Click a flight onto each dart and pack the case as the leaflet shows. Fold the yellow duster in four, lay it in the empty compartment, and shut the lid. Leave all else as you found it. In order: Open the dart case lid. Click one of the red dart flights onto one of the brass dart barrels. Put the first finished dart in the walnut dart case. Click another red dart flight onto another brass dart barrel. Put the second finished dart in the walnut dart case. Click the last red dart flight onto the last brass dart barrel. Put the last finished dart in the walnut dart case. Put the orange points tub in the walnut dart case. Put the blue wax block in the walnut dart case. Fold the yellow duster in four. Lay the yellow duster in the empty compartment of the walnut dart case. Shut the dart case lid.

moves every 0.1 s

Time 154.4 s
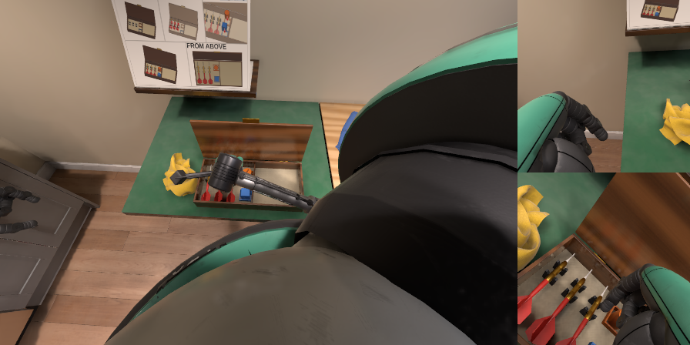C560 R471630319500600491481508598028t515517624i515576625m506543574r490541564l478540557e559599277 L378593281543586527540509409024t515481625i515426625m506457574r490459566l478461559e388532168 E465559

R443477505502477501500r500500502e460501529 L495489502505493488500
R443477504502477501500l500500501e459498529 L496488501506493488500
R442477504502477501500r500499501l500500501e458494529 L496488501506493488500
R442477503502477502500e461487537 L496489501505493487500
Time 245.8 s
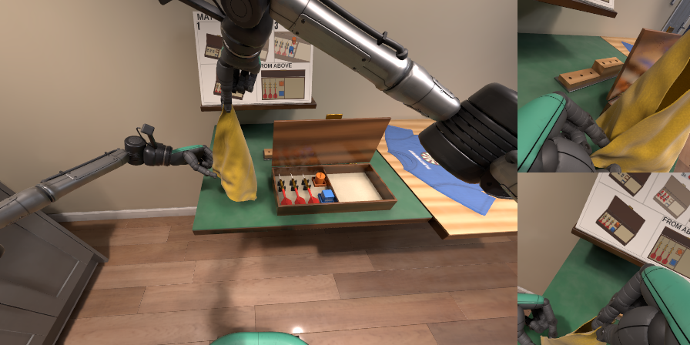C544 R481544349476597500498500600000t508545624i517551626m506545563r490543556l478542551e568531300 L466596353577547458452500412006t515470624i516441625m506456574r490460566l479461560e393559274 E500539

Lt500496500i501504500
Lt500496500i501505500
Lt500496500i501505500
Lt500496500i500505500
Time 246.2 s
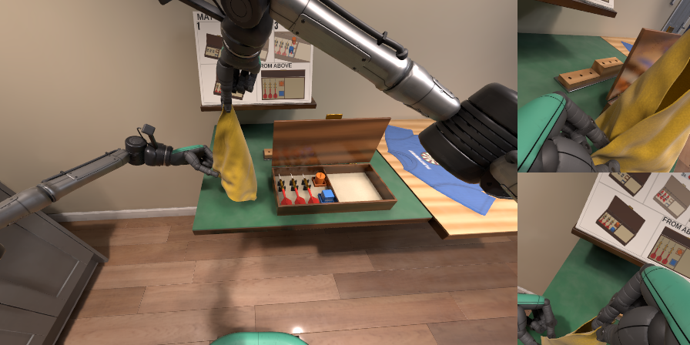C544 R481544349476597500498500600000t508545624i517551626m506545563r490543556l478542551e568531300 L466596353577547458452500412000t515465624i517446626m506456574r490460566l479461560e393559275 E500539

Lt500496500i500504500
Lt500496500
Lt500496500i501505498
Lt500495500
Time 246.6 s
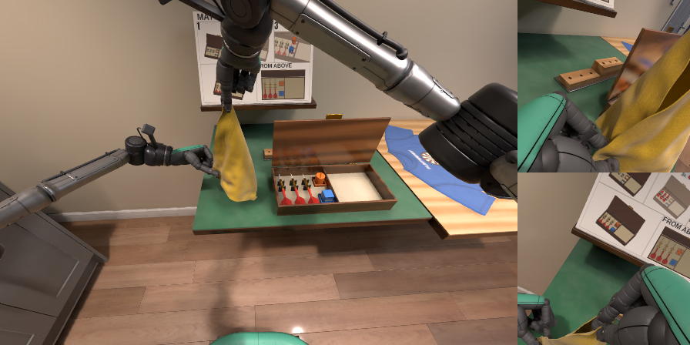C544 R481544349476597500498499600000t508545624i517551626m506545563r490543556l478542551e568531300 L466596353577547458452500412000t515464625i517449625m506456574r490460566l479461560e393559274 E500539

Li500502500
Lt501487496i502510496m500500499r500500499l500499499
Lt502479493i503518492m500500497r500500497l501500497
Lt503474490i505526488l501500497
